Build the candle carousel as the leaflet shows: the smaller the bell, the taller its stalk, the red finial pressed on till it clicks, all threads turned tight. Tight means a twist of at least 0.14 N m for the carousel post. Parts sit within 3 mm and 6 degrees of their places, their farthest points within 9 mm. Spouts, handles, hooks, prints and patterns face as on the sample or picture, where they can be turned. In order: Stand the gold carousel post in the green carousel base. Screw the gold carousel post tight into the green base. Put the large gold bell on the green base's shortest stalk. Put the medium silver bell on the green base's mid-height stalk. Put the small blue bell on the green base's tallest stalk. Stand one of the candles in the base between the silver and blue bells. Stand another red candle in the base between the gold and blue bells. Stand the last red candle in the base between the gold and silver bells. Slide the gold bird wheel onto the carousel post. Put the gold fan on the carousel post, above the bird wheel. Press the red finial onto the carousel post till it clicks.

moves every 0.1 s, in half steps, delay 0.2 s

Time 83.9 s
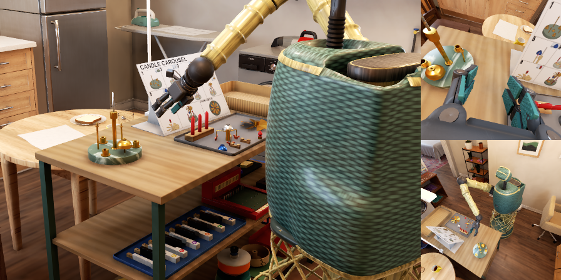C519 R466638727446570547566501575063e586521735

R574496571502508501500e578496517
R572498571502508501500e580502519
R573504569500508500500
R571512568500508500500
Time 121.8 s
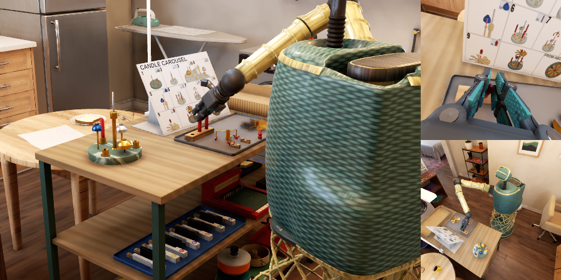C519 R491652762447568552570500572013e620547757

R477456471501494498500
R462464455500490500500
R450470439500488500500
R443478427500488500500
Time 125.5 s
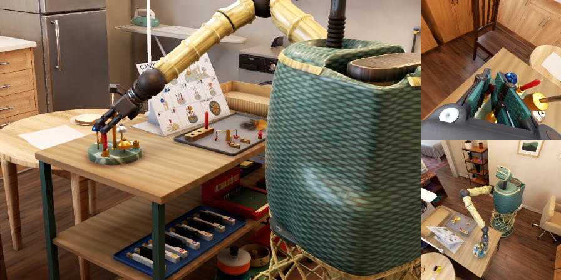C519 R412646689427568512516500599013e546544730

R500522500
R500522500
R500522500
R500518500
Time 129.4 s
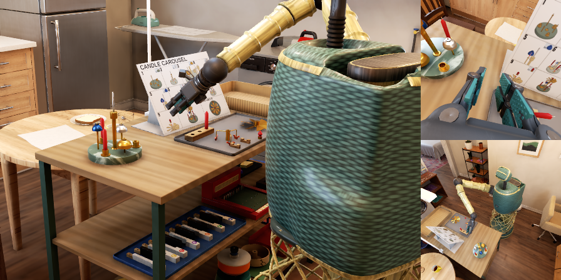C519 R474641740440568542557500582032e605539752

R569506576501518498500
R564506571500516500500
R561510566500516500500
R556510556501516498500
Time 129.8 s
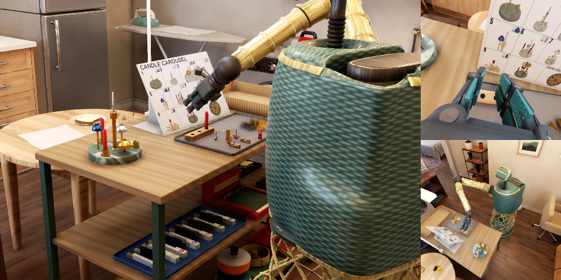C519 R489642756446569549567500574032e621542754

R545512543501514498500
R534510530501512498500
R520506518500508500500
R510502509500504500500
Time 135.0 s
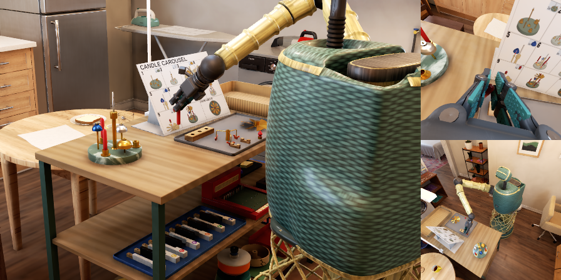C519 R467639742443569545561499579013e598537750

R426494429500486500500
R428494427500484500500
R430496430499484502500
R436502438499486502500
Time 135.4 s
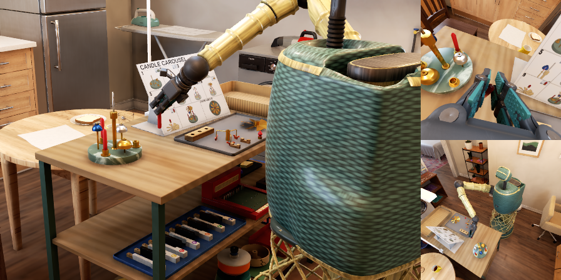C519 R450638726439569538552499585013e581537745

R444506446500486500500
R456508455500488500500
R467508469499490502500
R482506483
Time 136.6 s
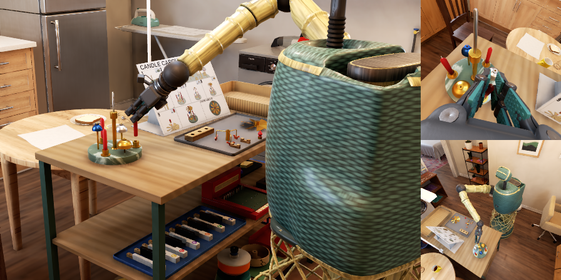C519 R435641711434569530541500591013e567539740

R500512500
R500518500
R500520500
R501522498
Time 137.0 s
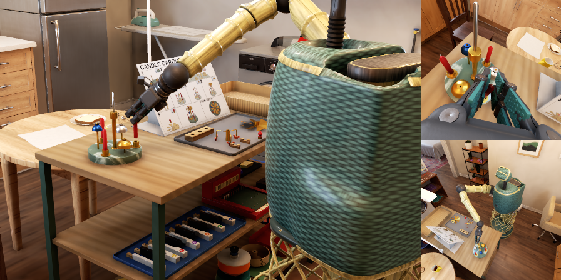C519 R435643711434569530541500591013e566541740

R501522498
R500522500
R500522500
R500524500
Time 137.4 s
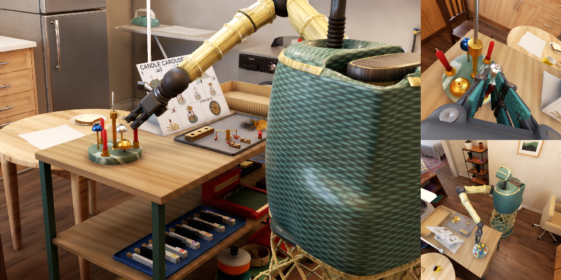C519 R435647711434569530541499591013e564544742

R500522500498500499500
R500518500
R500510500
R500506500
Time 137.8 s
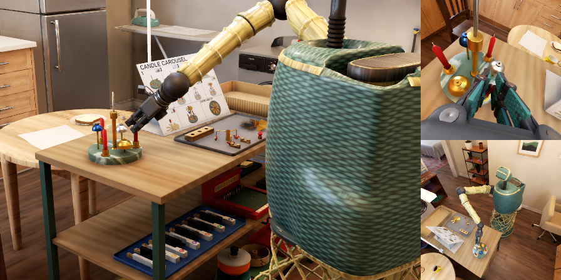C519 R435650711434569530541500591013e564547743

R500504500
R500502500
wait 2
R500502500500500500515
hold
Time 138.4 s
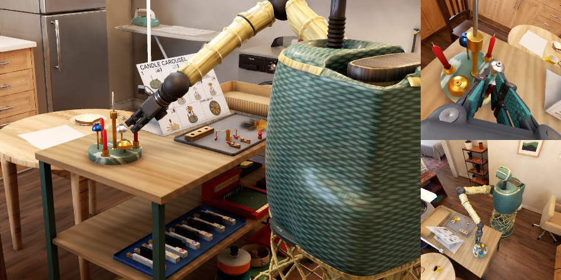C519 R435650711434569530541500591013e564547743

hold
hold
hold
hold
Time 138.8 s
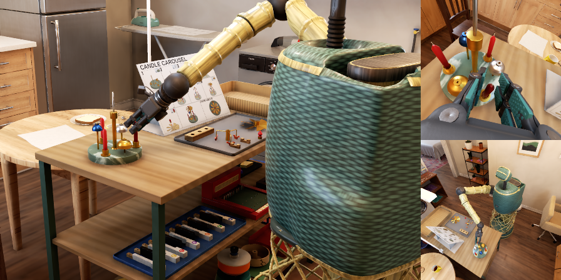C519 R435650711434569530541500591028e564547743

R501498498500500500504
R505494497
R512486493
R519478491e516474496
R532468488500498500500
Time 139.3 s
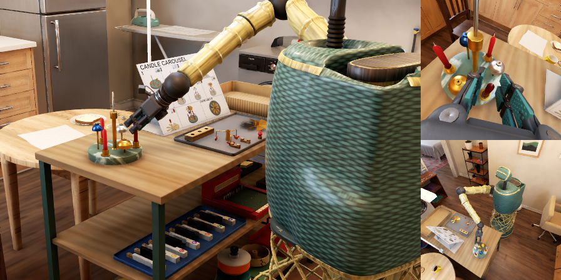C519 R436649711434569530541500591032e565546743

R545460485
R558460493501498498500
R567468503
R575484520500496500500
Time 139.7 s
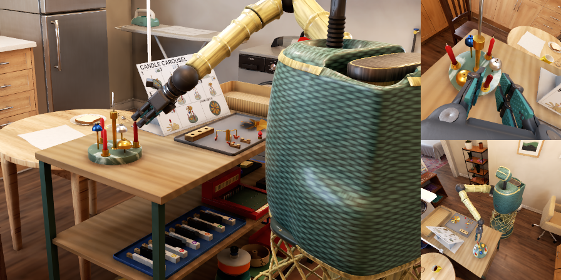C519 R446641708434569529540500592032e574538743

R583496537
R589506546499496498500
R588508550
R588510550501496498500
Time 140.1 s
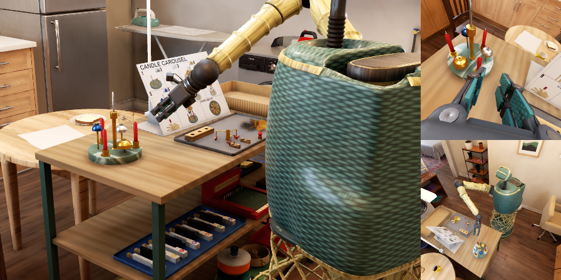C519 R464639715433569527537500593032e593537748

R588512550
R590514553500498500500
R588512550500496500500
R589512548499496498500
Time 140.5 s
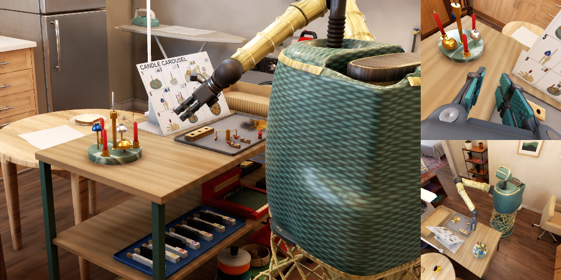C519 R484642726433569526535499594032e617540753

R588512550
R586512550501498498500
R583512547501496498500
R577514539501496498500e589506482
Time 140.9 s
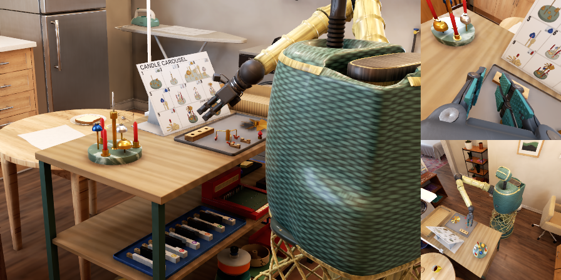C519 R503644737432570524533499594032e642544753

R568514532e577506481
R554514524501498498500
R539510518
R522506510
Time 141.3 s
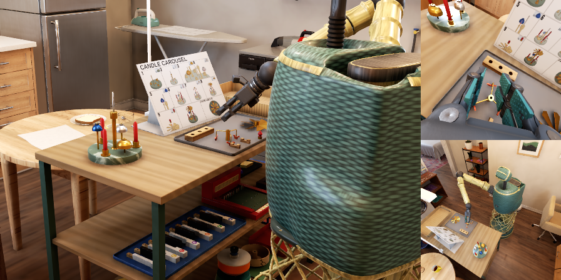C519 R518648745432570522530499595032e660546749

R511504505
hold
R500500500
R501500498500498500500
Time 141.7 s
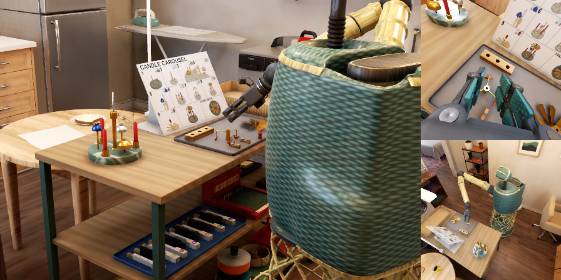C519 R522649746432570522530499595032e663546748

hold
R498498499500500500500
R498500499
R498504499
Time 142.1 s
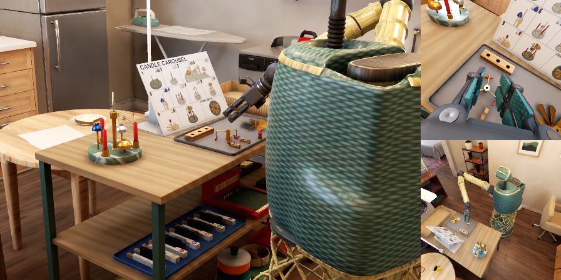C519 R522648746432570522529499596032e664546748

R496510501
R491520502
R487528503
R486532505
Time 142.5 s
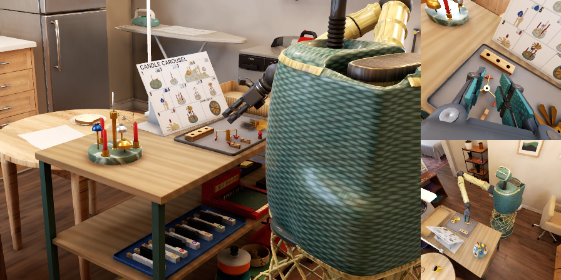C519 R521651747432570522530499596032e662548749

R488532505
R489526501
R492522500
R494514500
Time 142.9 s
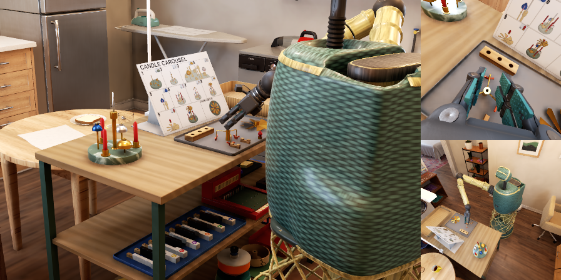C519 R518658748432570522530499596032e658554753

R496508501
R498504501
hold
hold
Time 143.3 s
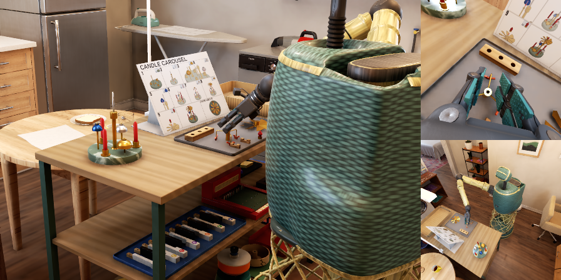C519 R517660748432570522530499596032e657556754

hold
R501500498500500500468
hold
hold
hold
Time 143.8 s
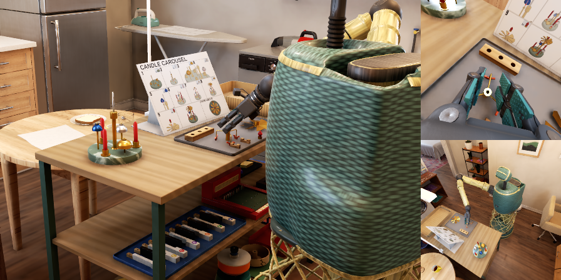C519 R517660748432570522530499596018e657556755

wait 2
R498496499
R498492499
R497482497
R493470496
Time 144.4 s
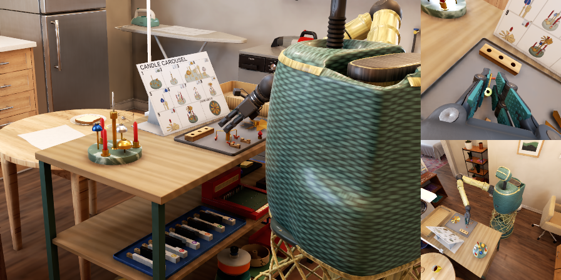C519 R517660748432570522530499596015e657556754

R478458490
R461450483
R440446476
R428448468
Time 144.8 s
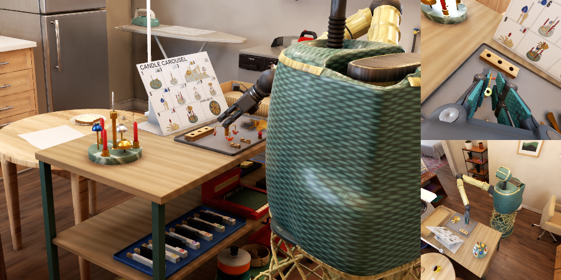C519 R514653746432570522529499596015e653548752

R418446464500498500500
R416446465
R416444465
R415444463
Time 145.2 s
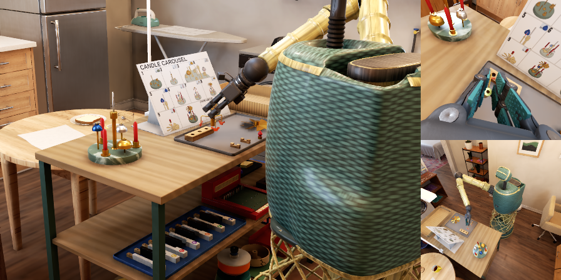C519 R498641740433571521529499596015e635536750

R415446463
R414446465
R416446465
R415444463500498500500
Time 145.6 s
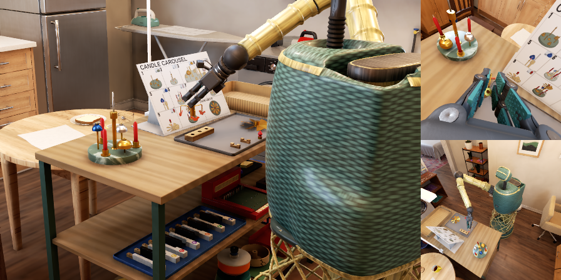C519 R479630732433571521529499596015e616524743

R417446463
R416444465
R414444465
R416446465501498502500e432468451
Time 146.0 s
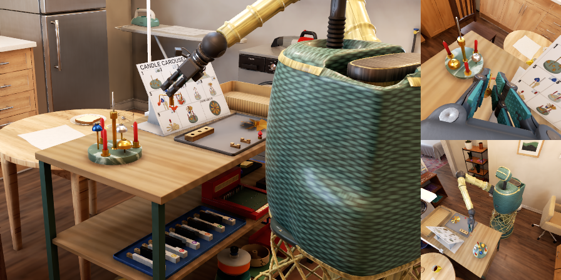C519 R460618724433571520528499596015e599514733

R416446465
R416446465
R418452466
R420460466
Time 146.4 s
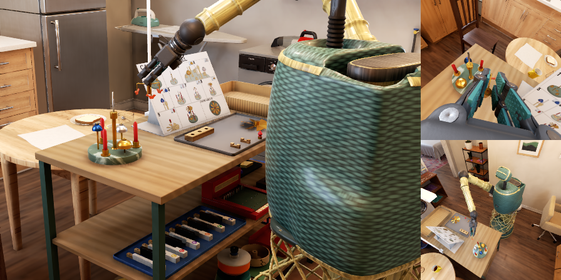C519 R442606717432571520527499596015e584508723

R424474467
R431486471
R444498477
R461506483
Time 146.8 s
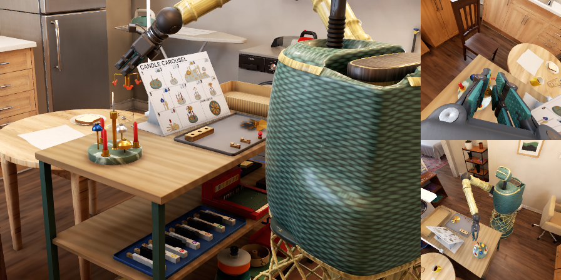C519 R425599710432571520527499596015e571509717

R478504490500498500500
R489500495
R496500499
hold
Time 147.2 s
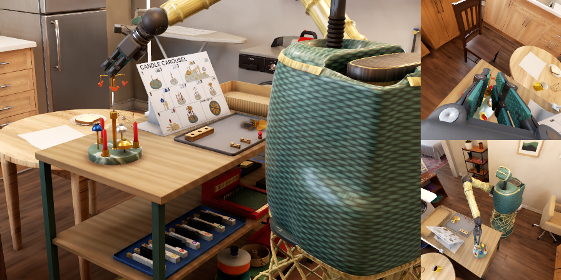C519 R417599707432571520527499596015e565511716

hold
R501500498
hold
R501502498
R500506500
R502512501
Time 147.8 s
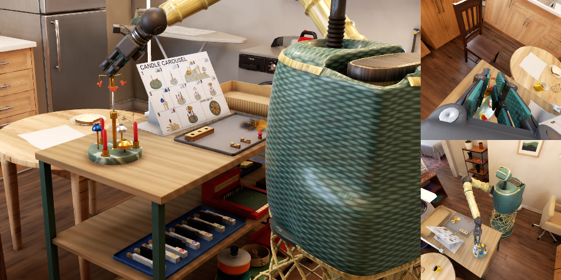C519 R416600707432571520527499596015e565512716

R502518499499498502500
R502522499
R500524500
R500526500
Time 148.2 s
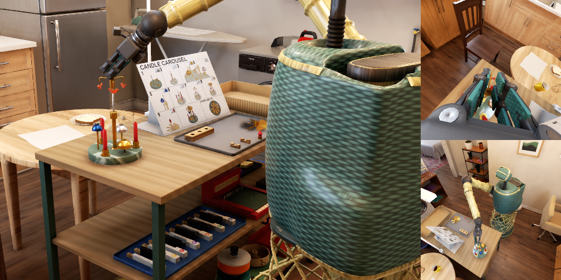C519 R417603706431570519526499597015e564512716

R501528498
R501532498e485504494
R500536500
R500538500
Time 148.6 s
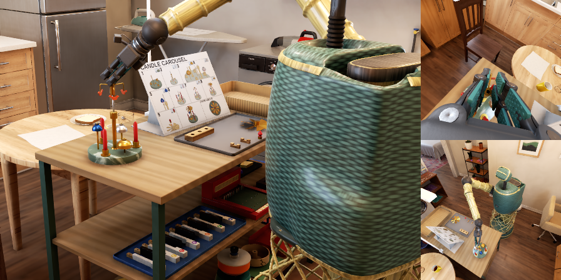C519 R417609706431570519526499597015e561514716

R500538500
R501536498
R501530498
R500522500
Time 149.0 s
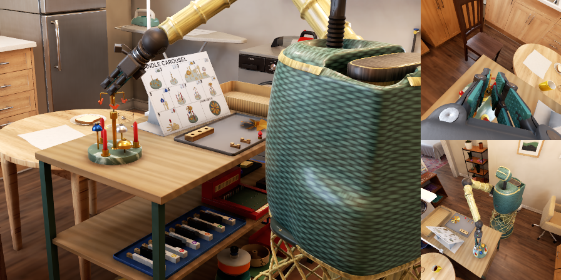C519 R417617707431570519526499597015e558517717

R500518500
R500512500
R500506500
R501502498
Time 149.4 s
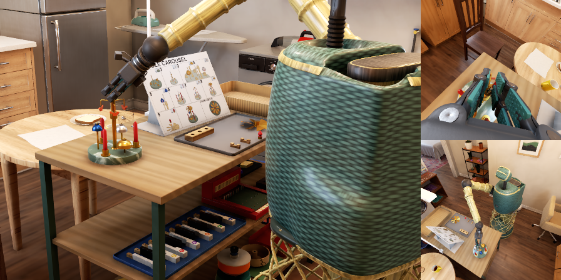C519 R417622707431570519526499597015e557519718

hold
hold
R500500500
R500500500500500500515
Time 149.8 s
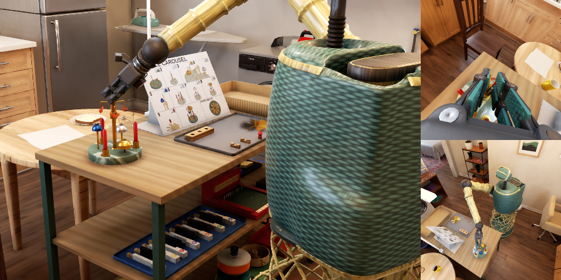C519 R417623706431570519526499597015e557519718

hold
hold
hold
hold
hold
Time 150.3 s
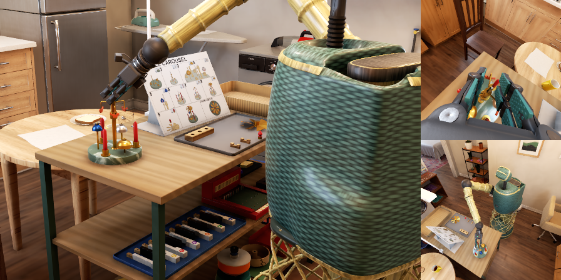C519 R417623706431570519526499597030e557519718

R501496498500500500506
R502492499
R507482498
R513474497
R521466499
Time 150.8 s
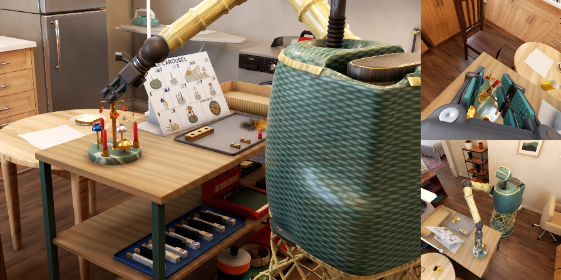C519 R417621706431570519526499597036e558518718

R528464503501502498500
R542474515500506500500
R555490527500508500500
R568508541500510500500
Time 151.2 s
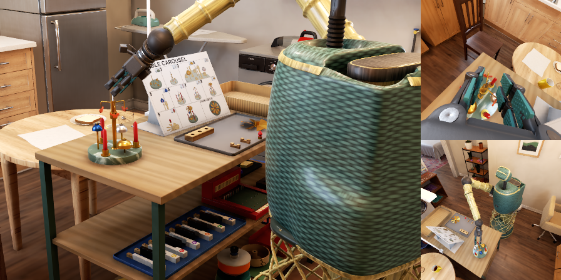C519 R424614707432570520528499596036e565513717

R577520551500512500500
R582526557500512500500
R586528560500514500500
R586530558500514500500
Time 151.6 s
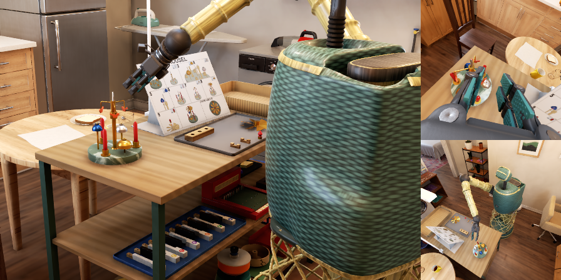C519 R440617718433570526535499594036e578512725

R584530557501514498500
R584530557501514498500e564512531
R584530557500514500500e568516532
R586528558500514500500
